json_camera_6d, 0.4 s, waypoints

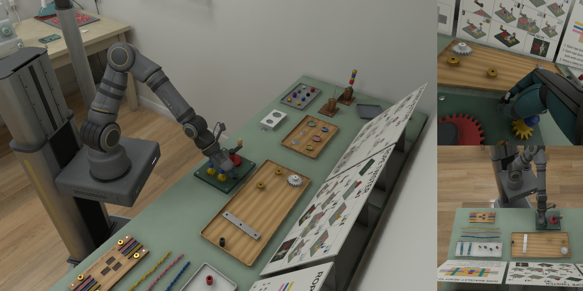R 55 99 1105, 38 56 73, 46 57 -68, 4, tips 15 27 105, 13 49 105, 6 38 52. Base. Camera 826, 0 -76 -65
{"arm": {"position": [0.055, 0.099, 1.105], "rotation": [0.801, -0.598, 0.038, 0.460, 0.573, -0.678], "gripper": 0.004, "thumb": [0.015, 0.027, 0.105], "index": [0.013, 0.049, 0.105], "middle": [0.006, 0.038, 0.052]}, "base": [0.000, 0.000, 0.000]}

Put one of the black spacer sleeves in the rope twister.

{"arm": {"position": [0.055, 0.099, 1.106], "rotation": [0.801, -0.597, 0.040, 0.461, 0.573, -0.678], "gripper": 0.008, "thumb": [0.015, 0.024, 0.105], "index": [0.012, 0.052, 0.106], "middle": [0.006, 0.038, 0.053]}, "base": [0.000, 0.000, 0.000]}
